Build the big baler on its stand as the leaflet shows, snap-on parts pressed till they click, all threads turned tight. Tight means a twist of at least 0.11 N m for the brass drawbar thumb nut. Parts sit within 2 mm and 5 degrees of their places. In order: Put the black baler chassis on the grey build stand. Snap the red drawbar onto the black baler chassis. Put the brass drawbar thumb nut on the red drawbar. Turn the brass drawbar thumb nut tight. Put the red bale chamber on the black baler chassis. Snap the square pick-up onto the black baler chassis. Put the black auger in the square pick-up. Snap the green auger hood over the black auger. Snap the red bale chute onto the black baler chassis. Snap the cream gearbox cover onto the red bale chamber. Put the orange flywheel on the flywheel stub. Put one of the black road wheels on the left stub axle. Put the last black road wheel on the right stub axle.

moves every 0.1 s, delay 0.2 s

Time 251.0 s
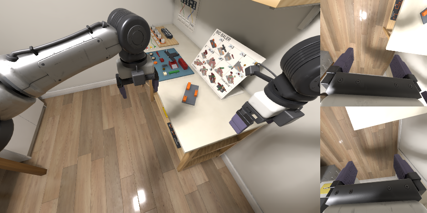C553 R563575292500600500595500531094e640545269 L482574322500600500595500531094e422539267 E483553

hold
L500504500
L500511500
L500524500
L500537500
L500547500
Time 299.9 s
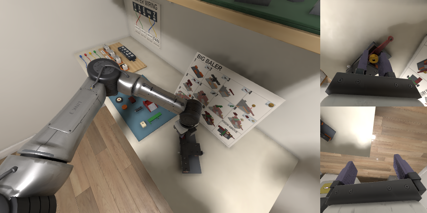C554 R588574220500600500584500445094e618544146 L527639310500600500586500551027e452570330 E534554

hold
hold
hold
hold
L500500500500504500500
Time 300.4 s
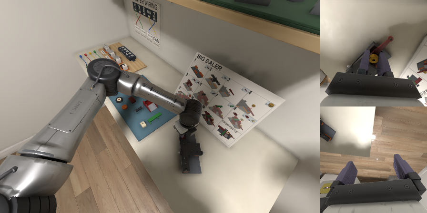C554 R588574220500600500584500445094e618544146 L527639310500600500586500551020e452570330 E534554

L500500500500523500500e500497500
L500500500500543500500
L500500500500553500500
L500501500500555500500e500499500
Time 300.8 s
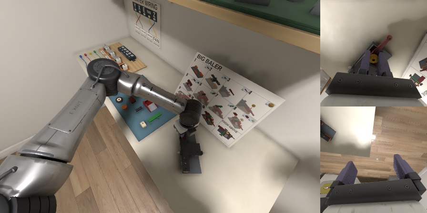C554 R588574220500600500584500445094e618544146 L527639310500600500595500531019e452569330 E534554

L500500500500556500500
L500500500500557500500
L500500500500556500500e500499500
L500500500500556500500
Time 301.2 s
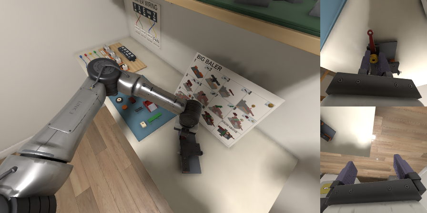C554 R588575220500600500584500445094e618544146 L527639310500600500588500452019e452570330 E534554

Re499500500 L500501500500556500500e501497500
L500501500500556500500
L499501500500556500500
L499501500500556500500e500499500
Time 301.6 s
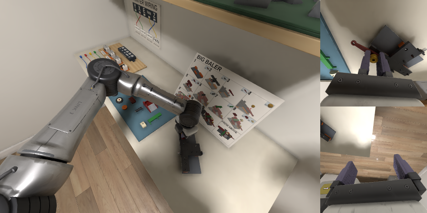C554 R588575220500600500584500445094e618544146 L528639310500600500525500403019e452568330 E534554

Re501502502 L500501500500556501500
L500501500500556501500
L500501500500556500500e500500500
L500501500500556500500
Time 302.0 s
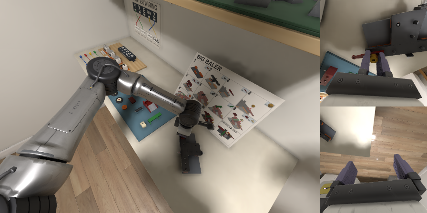C554 R588575220500600500584500445094e618545146 L528639310500600500446500416019e452568330 E534554

L500501500500556500500
L500501500500556500500e500499500
L500501500500556500500
L500501500500556500500e500498500
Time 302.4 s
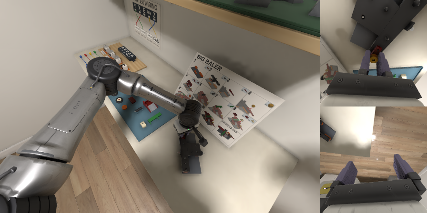C554 R588575220500600500584500445094e618544146 L528639310500600500401500483019e452568330 E534554

L500501500500556500500
L500501500500556500500
L500501500500556500500e500499500
L500501500500555500500
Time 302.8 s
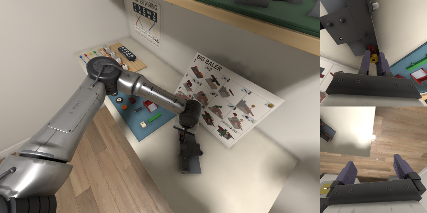C554 R588575220500600500584500445094e618545146 L528639310500600500421500561019e452568330 E534554

L500501500500556500500
L500501500500552500500e500499500
L500501500500533500500
L500501500500513500500
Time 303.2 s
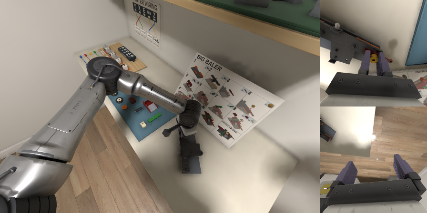C554 R588575220500600500584500445094e618545146 L527639310500600500490500599019e452568330 E534554

hold
hold
L500501500500499500510
L500501500500499500508
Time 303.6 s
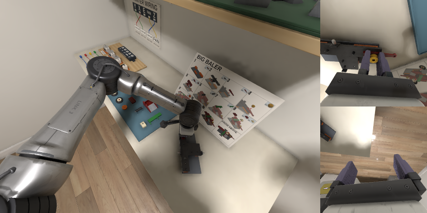C554 R588575220500600500584500445094e618545146 L528639310500600500510500600019e452568330 E534554

hold
hold
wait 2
L500499500500496500500
L500500500500477500500
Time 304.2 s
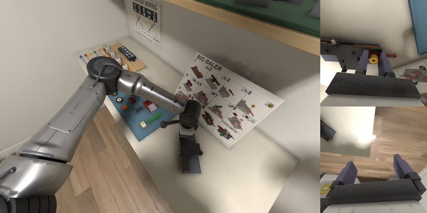C554 R588575220500600500584500445094e618545146 L527640310500600500509500600027e452568330 E534554

L500500500500456500500e500500500
L500500500500446500500
L500499500500444500500e499497500
L500500500500444500500
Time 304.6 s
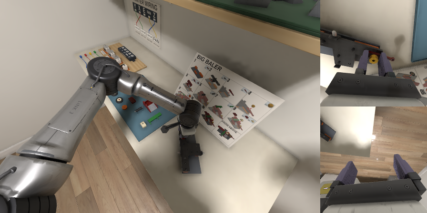C554 R588575220500600500584500445094e618545146 L527640310500600500467500594027e452568330 E534554

L500500500500444500500
L500500500500444500500
L500500500500444500500e500498500
L500500500500444500500
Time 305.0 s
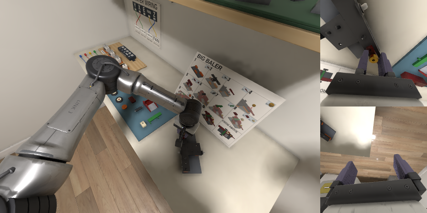C554 R588574220500600500584500445094e618544146 L528639310500600500413501550027e452567330 E534554

L500500500500444500500
L500501499500444501500
L500500499500444500500e500498500
L500499500500444500500
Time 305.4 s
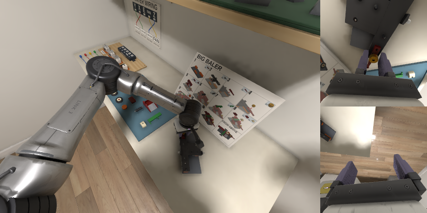C554 R588574220500600500584500445094e618544146 L527639310500600500408501460027e452568330 E534554

L500499501500444500500
L500500500500444500500
L500500500500444500500e500500500
L500500500500444500500
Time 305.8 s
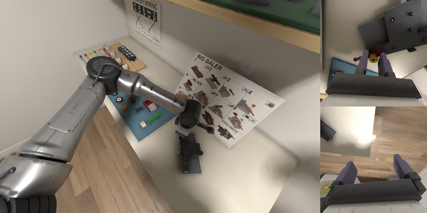C554 R588574220500600500584500445094e618544146 L527639310500600500457500410027e452568330 E534554

L500500500500444500500
L500500500500444500500e500500500
L500500500500444500500
L500500500500444500500
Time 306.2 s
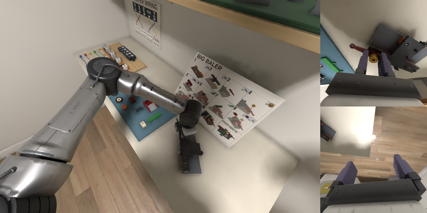C554 R588574220500600500584500445094e618544146 L527639310500600501537501407027e452569330 E534554

L500500500500444500500e500500500
L500500500500444500500
L500500500500444499500
L500501500500444499500e499501500
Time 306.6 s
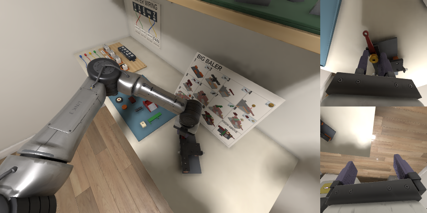C554 R588574220500600500584500445094e618544146 L527639310499600500597501474027e452569330 E534554

L500500500500448500500
L500499500500467500500
hold
L500501500500498500500
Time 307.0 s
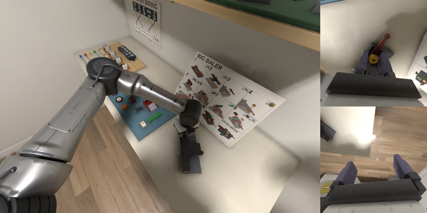C554 R588573220500600500584500445094e618544146 L527638310500600500588500548027e452569330 E534554

L500501500500500500472
hold
hold
hold
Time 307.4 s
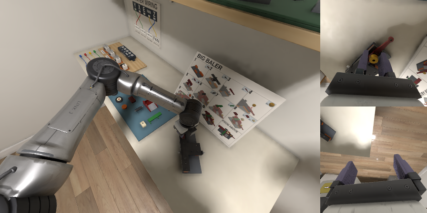C554 R588574220500600500584500445094e618544146 L527638310500600500585500552027e452569330 E534554

hold
hold
L500500500500504500500
L500500500500523500500
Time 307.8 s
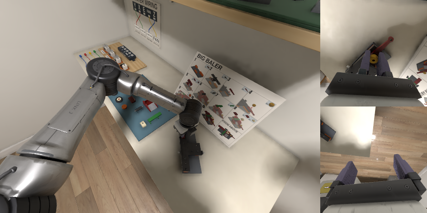C554 R588574220500600500584500445094e618544146 L527638310500600500585500552019e452569330 E534554

L500500500500543500500e500497500
L500500500500553500500
L500500500500556500500
L500500500500556501500e500497500
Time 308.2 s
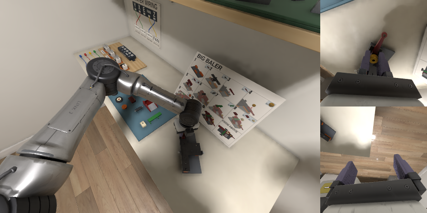C554 R588574220500600501584500445094e618544146 L527639310500600500600500502019e452569330 E534554

L500500500500556500500
L500500500500556500500
L500500500500556500500e500497500
L500500500500556500500
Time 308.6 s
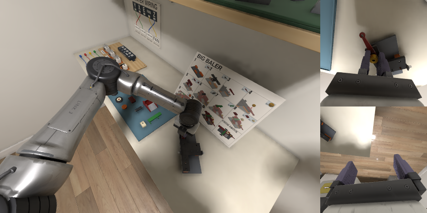C554 R588574220500600500584500445094e618544146 L527639310500600500570500428019e452569330 E534554

L500500500500556500500
L500500500500556500500
L500500500500556500500e500498500
L500500500500556500500
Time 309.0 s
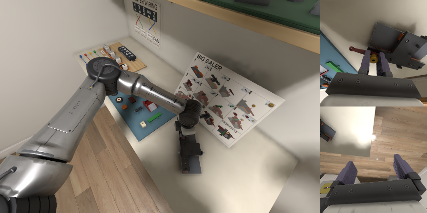C554 R588574220500600500584500445094e618544146 L527639310500600500505500400019e452569330 E534554

L500500500500556500500
L500500500500556500500e500498500
L500500500500556500500
L500500500500556500500
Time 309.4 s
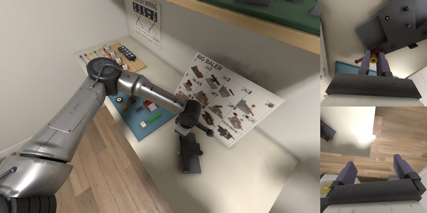C554 R588575220500600500584500445094e618544146 L527639310500600500423500436019e452569330 E534554

L500500500500556500500e500499500
L500500500500556500500
L500500500500556500500e500498500
L500500500500556500500
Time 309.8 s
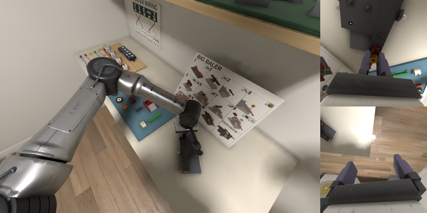C554 R588575220500600500584500445094e618545146 L527640310500600500401500513019e452569330 E534554

L500500500500556500500e500498500
L500500500500556500500
L500500500500556500500
L500500500500556500500e499497500
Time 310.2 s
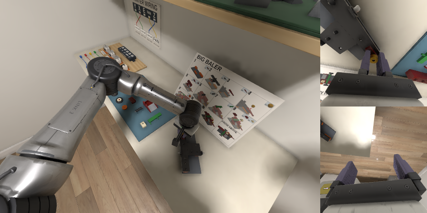C554 R588575220500600500584500445094e618545146 L527640310500600500434500575019e452568330 E534554

L500500500500552500500
L500500500500533500500
L500500500500513500500
hold
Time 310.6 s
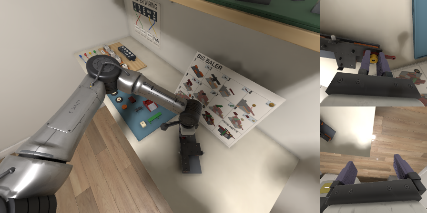C554 R588574220500600500584500445094e618544146 L527639310500600500507500600019e453567330 E534554

hold
L500500500500499500510
L500500500500499500508
hold
hold
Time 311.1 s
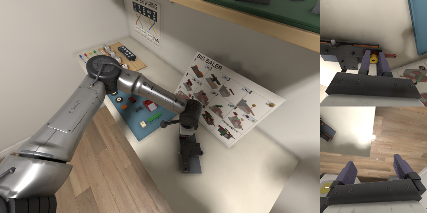C554 R588574220500600500584500445094e618544146 L527639310500600500508500600019e452567330 E534554

hold
hold
L500500500500497500500
L500500500500478500500
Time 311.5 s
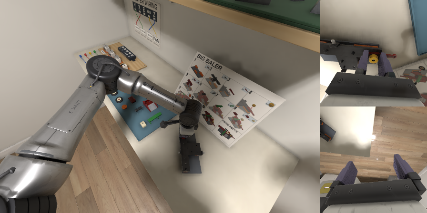C554 R588574220500600500584500445094e618544146 L527639310500600500508500600027e452567330 E534554

L500500500500457500500e500498500
L500500500500446500500
L500500500500444500500
L500500500500444500500e500500500
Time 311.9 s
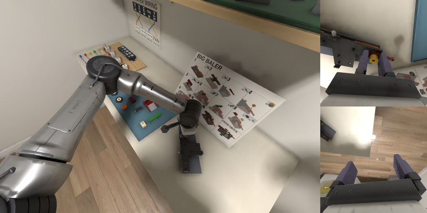C554 R588574220500600500584500445094e618544146 L527639310500600500467500594027e453567330 E534554

L500500500500444500500
L500500500500444500500
L500500500500444500500e500501500
L500500500500444500500
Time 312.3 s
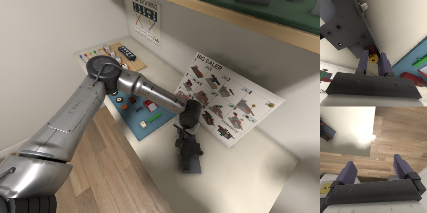C554 R588574220500600500584500445094e618544146 L527639310500600500408500540027e452568330 E534554

L500500500500444500500
L500500500500444500500e500499500
L500499500500445500500
L501499500500445500500
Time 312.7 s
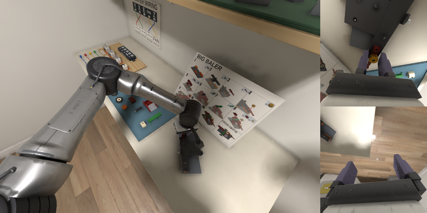C554 R588574220500600500584500445094e618544146 L527639310500600500408500460027e452568330 E534554

L500500500500444500500e500501500
L500500500500444500500
L500500500500444500500
L500500500500444500500e500500500
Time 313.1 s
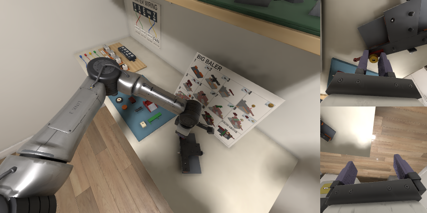C554 R588575220500600500584500445094e618544146 L527639310500600500467500406027e452569330 E534554

L499500500500444500500
L500500500500444500500e500500500
L500501500500444500500
L500500500500444500500e500500500
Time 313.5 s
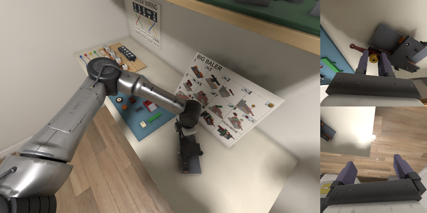C554 R588575220500600500584500445094e618544146 L527639310500600500537500407027e452569330 E534554

L500500500500444500500
L500500500500444500500
L500500500500444500500e500500500
L500500500500444500500
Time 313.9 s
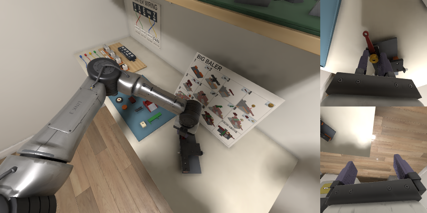C554 R588575220500600500584500445094e618544146 L527639310500600500596500474027e452570330 E534554

L500500500500448500494
L500501500500467500500
L500499500500492499500
L500499500500521499500e501496499
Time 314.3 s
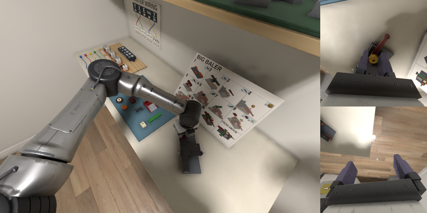C554 R588575220500600500584500445094e618545146 L527640310499600500588501548027e452571330 E534554

L500500500500543500494
L500500500500554500500
L500500499500556500494e500499500
L500500500500556500500
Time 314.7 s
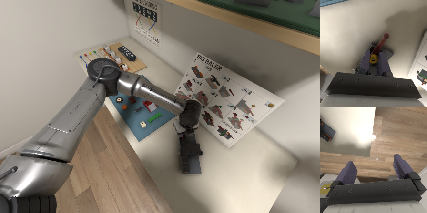C554 R588575220500600500584500445094e618544146 L527639310500600500599500512020e452570330 E534554

L500500500500556500500e503497499
L500500500500556500500
L500500500500556500500
L500500500500556500500e500497500
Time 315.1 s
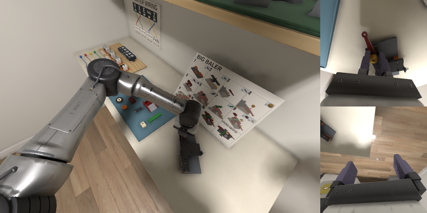C554 R588574220500600500584500445094e618544146 L527639310500600500576500435020e452568330 E534554

L500500500500556500500
L500500500501556500500
L500500500500556500500e500498500
L500500500500556500500
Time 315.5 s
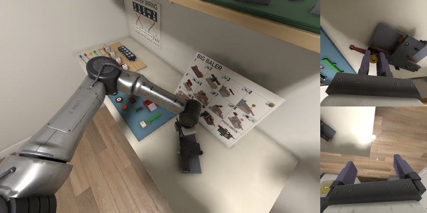C554 R588574220500600500584500445094e618544146 L527639310500600500514500401020e452568330 E534554

L500500500500556500500
L500500500500556500500e500499500
L500500500500556500500
L500500500500556500500
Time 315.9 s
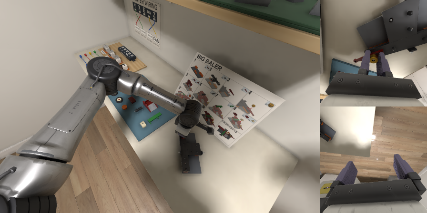C554 R588574220500600500584500445094e618544146 L527639310500600500430500429020e452568330 E534554

L500500500500556500500e500500500
L500500500500556500500
L500500501500556500500e500498500
L500500501500556500500
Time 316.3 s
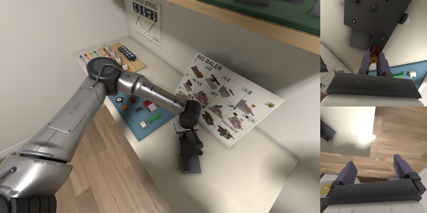C554 R588575220500600500584500445094e618544146 L527640310500600500400500503020e452568330 E534554

L500500500500556500500e500498500
L500500500500557500500
L499500500500557500500e499497500
L500501500500557500500
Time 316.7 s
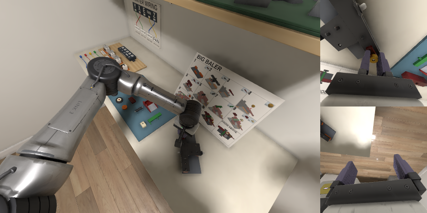C554 R588575220500600500584500445094e618545146 L528640310500600500433500575020e452568330 E534554

L500500500500553500500
L500500500500533500500
L500500500500513500500
hold
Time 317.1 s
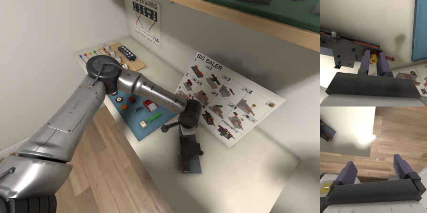C554 R588574220500600500584500445094e618544146 L527639310500600500497500600021e452567330 E534554

hold
L500500500500501500510
hold
hold
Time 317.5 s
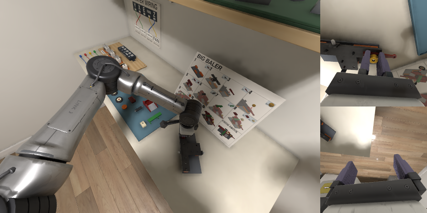C554 R588574220500600500584500445094e618544146 L527639310500600500509500600020e452567330 E534554

hold
hold
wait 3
L500500500500477500500e500496500
L500500500500454500500
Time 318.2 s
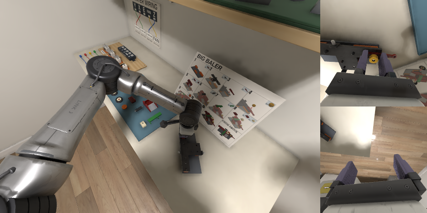C554 R588574220500600500584500445094e618544146 L527639310500600500510500600030e452567330 E534554

L500500500500444500500
L500501500500444500500e500501500
L500500500500444500500
L500499500500447500500
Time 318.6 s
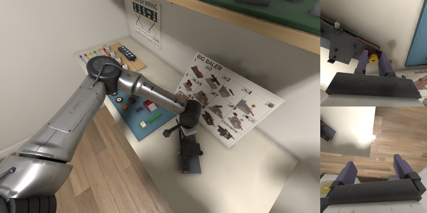C554 R588574220500600500584500445094e618544146 L527639310500600500449500586030e452568330 E534554

L500500500500466500500
L500500499500487500500
hold
L500500500500501500494
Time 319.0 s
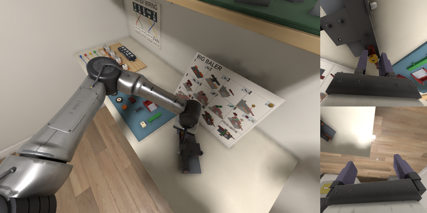C554 R588574220500600500584500445094e618544146 L527640310500600500409500541030e452568330 E534554

hold
L500500500500500500500
hold
hold
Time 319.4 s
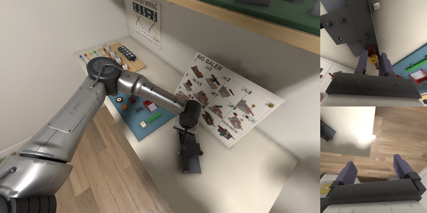C554 R588574220500600500584500445094e618544146 L527640310500600500409500541030e452568330 E534554

L500500500500500500494
hold
L500500500500500500494
hold
